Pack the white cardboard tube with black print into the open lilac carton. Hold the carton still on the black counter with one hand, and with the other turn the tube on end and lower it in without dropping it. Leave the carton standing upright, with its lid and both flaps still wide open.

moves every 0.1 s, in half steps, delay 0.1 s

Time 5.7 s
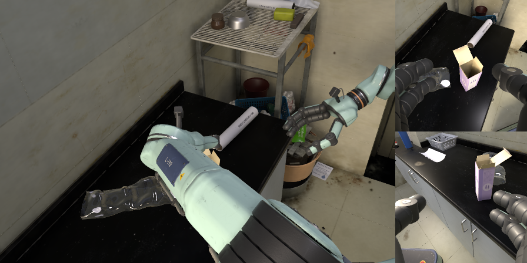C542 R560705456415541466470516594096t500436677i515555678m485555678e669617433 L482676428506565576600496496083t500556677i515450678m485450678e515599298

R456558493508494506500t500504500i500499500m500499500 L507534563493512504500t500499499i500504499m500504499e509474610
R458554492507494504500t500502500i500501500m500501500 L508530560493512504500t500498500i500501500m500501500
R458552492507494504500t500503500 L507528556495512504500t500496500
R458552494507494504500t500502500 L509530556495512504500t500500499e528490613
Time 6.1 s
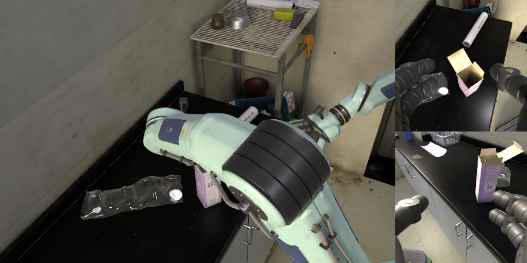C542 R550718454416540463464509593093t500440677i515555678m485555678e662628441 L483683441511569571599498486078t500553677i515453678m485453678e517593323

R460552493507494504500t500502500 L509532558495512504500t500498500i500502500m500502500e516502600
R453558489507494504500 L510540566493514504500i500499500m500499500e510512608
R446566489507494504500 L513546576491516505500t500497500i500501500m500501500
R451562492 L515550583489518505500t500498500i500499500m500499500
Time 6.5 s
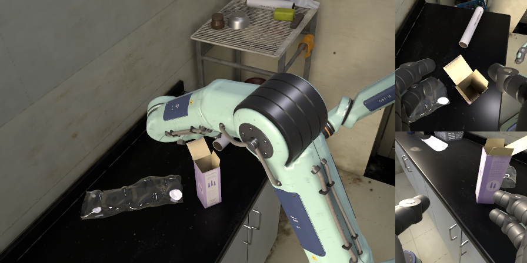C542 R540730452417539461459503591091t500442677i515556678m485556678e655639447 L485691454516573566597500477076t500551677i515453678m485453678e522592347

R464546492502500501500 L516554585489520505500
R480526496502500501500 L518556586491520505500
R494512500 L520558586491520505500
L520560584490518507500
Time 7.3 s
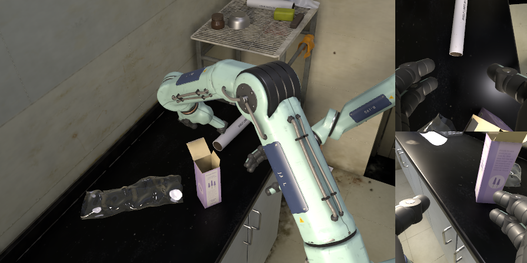C542 R533738451417539461458500591091t500442677i515556678m485556678e648649450 L494717490527584546586500449075t500550677i515452678m485452678e524615394

L525568576494516506500
L524568572495512506500
L522564566497508503500
L519554555
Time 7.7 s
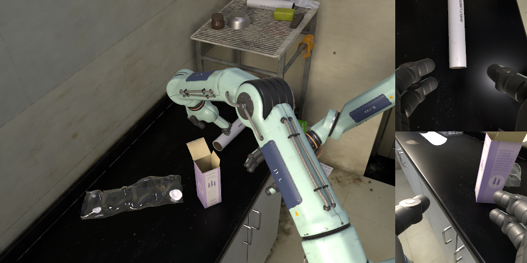C542 R533738451417539461458500591091t500442677i515556678m485556678e648649450 L499731506529588538580500439075t500550677i515452678m485452678e526634410

L514540540
L509522522
L502508508501500502500
hold
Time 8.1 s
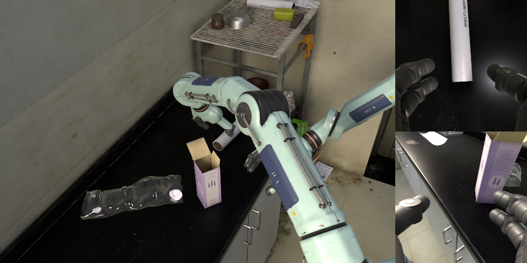C542 R533738451417539461458500591091t500442677i515556678m485556678e648649450 L502739513529588537579500439075t500550677i515452678m485452678e526646417

hold
L500498500
L500498500
L500498500
L500498500
L500498500
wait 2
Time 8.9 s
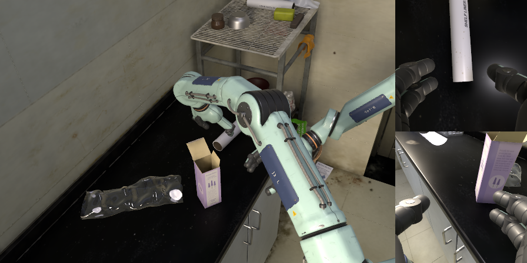C542 R533738451417539461458500591091t500442677i515556678m485556678e648649451 L502739513529588537579500439075t500550677i515452678m485452678e527646417

L503514503
L507530508t500498500i500502500m500502500
L510550514t500495500i500505500m500505500
L513560515t500495500
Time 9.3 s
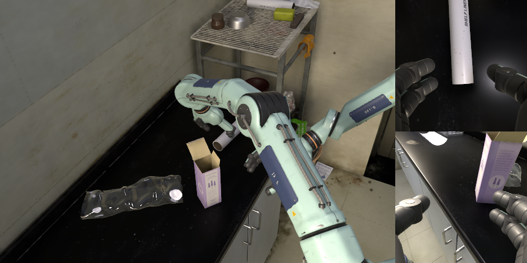C542 R533738451417539461458500591091t500442677i515556678m485556678e648649450 L503743514529589537579500438073t500549677i515453678m485453678e527648418

L512560513t500495500i500505500m500505500
L510554512t500499500i500501500m500501500
L504544507t500493499i500505499m500505499
L503532503t500499500i500502500m500502500
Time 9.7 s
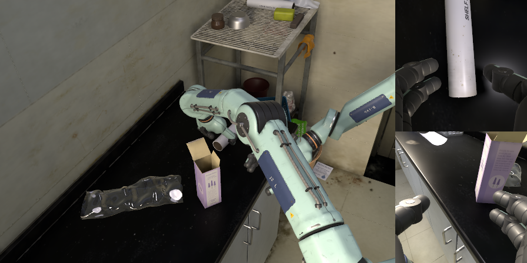C542 R533738451417539461458500591091t500442677i515556678m485556678e648649450 L505755517529589537579500438064t500544677i515458678m485458678e526657421

L502516501t500496500i500503500m500503500
Lt500500501i500501500m500501500
L500500500
Lt500498500i500502500m500502500
Lt500495499i500505500m500505500
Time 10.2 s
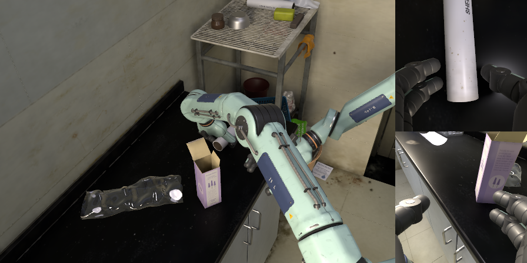C542 R533738451417539461458500591091t500442677i515556678m485556678e648649450 L505758517529588537579500439058t500541677i515461678m485461678e526660421

Lt500494499
Lt500495500i500505500m500505500
Lt500496500i500505500m500505500
Lt500496500i500505500m500505500
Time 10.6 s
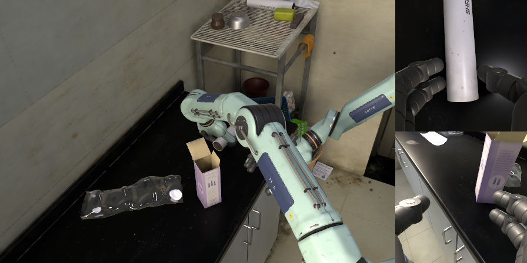C542 R533738451417539461458500591091t500442677i515556678m485556678e648649451 L505759517529588537579500439046t500535676i515466678m485466678e526660421

Lt500495500i500505500m500505500
Lt500501500i500501500m500501500
Lt500490497i500507498m500507498
Lt500478492i500516495m500516495
Lt500470488i500522493m500522493
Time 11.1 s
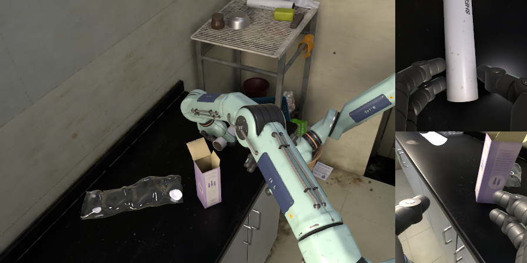C542 R533738451417539461458500591091t500442677i515556678m485556678e648649451 L505758517529588537579500439041t500533676i515470678m485470678e526660421

Lt500472489i500522493m500522493
Li500523493m500523493
hold
hold
R488506508t500503500i500497500m500497500 L500480500
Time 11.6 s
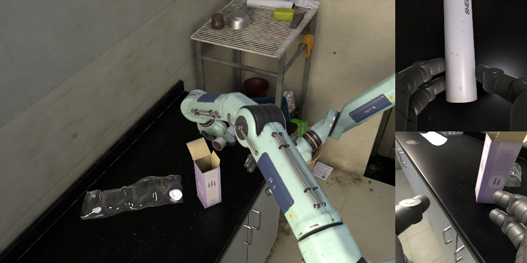C542 R533738451417539461458500591091t500442677i515556678m485556678e648649450 L505759517529588537579500439037t500530675i515471677m485471677e526660421

R472512517t500502500i500498500m500498500 L499458498
R456516528t500501500i500499500m500499500 L498434494e512456490
R446520535t500501500i500499500m500499500 L498416488e517446488
R439522540t500504500i500497500m500497500 L499402484496504507500e524438484
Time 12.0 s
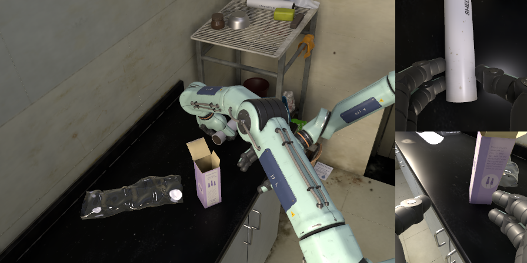C542 R527741455417539461457500590088t500444677i515554678m485554678e643653451 L505748516528588537579500439037t500530675i515471678m485471677e527655420

R441522539t500501500i500499500m500499500 L500398481490508516500
R451518532 L502404480488512522500
R465512523 L502412480485514527500
R483506512 L502418480484516530500
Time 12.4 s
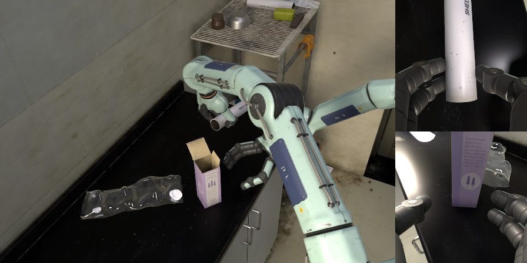C542 R515746463417539460457500590085t500446677i515553678m485553678e631663450 L505728512519593530575506434037t500530675i515471678m485471677e533642417

R495502504 L504420478484516530500
L503422476484516530500
L503422476484516530500
L501426477482514531500
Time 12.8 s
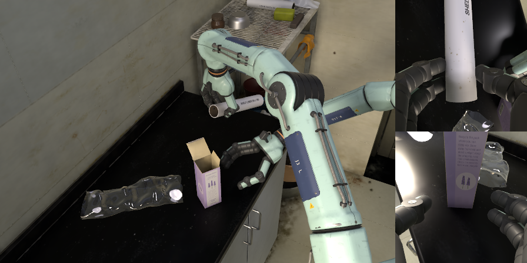C542 R514746464417539461457500590085t500445677i515553678m485553678e629665450 L505711507501598519564514425037t500530675i515471678m485471677e543635415

L501426475484514530500
L502430472484514530500
L502436472485514527500
L502450479488512522500e539490496
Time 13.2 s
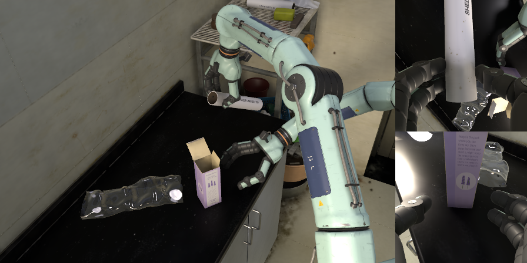C542 R514746464417539461458500591085t500445677i515553678m485553678e629665450 L505696501482598509553518417037t500530675i515471678m485471677e551630413

L500464485493508517500
L500482492
L499492496497500503500
hold
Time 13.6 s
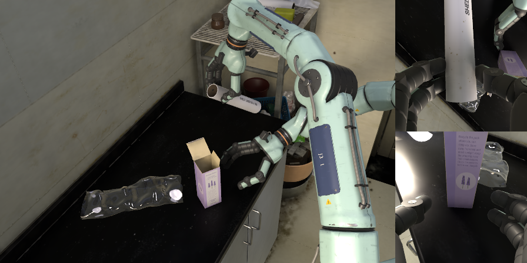C542 R514746464417539461458500591085t500445677i515553678m485553678e629665450 L505689498473596506547519414037t500530675i515471678m485471677e557627412

hold
hold
hold
L500502500
hold
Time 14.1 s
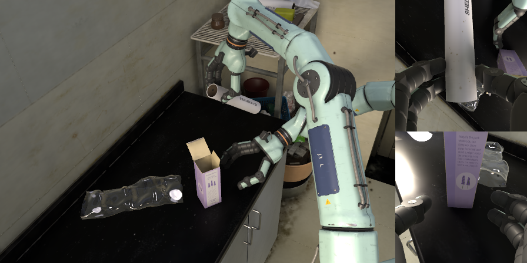C542 R514746464417539461458500591085t500445677i515553678m485553678e629665450 L505689498472596505547518414037t500530675i515471678m485471677e557628412

hold
L500500500
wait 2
R490504495 L498484488501502502500
R478508490 L497466478497502505500
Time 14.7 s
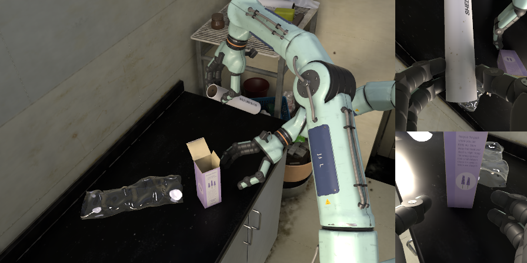C542 R514746464417539461458500591085t500445677i515553678m485553678e629665450 L504690498472596505547518413037t500530675i515471678m485471677e557628412

R463510482 L496446468493506512500
R454514479 L493440464489510520500
R448516474 L494436460487512527500
R448518474t500502500i500498500m500498500e454520481 L493436458486514529500
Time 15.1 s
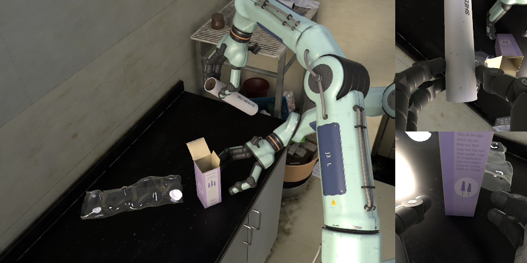C542 R505749460417539460457500590085t500445677i515553678m485553678e624668448 L503679491462593502540519410037t500530675i515471678m485471677e561622408

R453514477t500501500i500499500m500499500e459518481 L495436458485514532500
R461512483t500503500i500497500m500497500 L493438456485514532500
R471510486t500501500i500499500m500499500 L492440454485514532500
R478506488t500504500i500496500m500496500 L491440450484514530500
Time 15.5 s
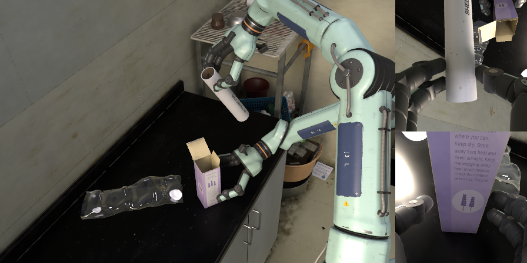C542 R496752455417539461457500590081t500447677i515551678m485551678e616673444 L501665482443582499526517405037t500530675i515471678m485471677e572616401

R487504491t500505500i500495500m500495500 L490446447484514530500t500473490i500523492
Rt500505500i500495500m500495500 L487454443485514532500
R501500502t500505500i500495500m500495500 L487466437485514532500e566480450
Rt500505500i500495500m500495500 L485482431485512532500
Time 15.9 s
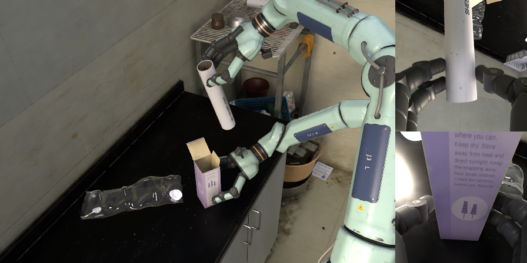C542 R494753454417539461457500590072t500452677i515546678m485546678e613674443 L498654471426567498512511401037t500530675i515471678m485471677e582610391

Rt500505500i500495500m500495500 L485508429484512530500
Rt500505500i500495500m500495500 L486530433487512527500
Rt500505500i500495500m500495500 L490538447491508517500
Rt500505500i500495500m500495500 L495534462495502510500
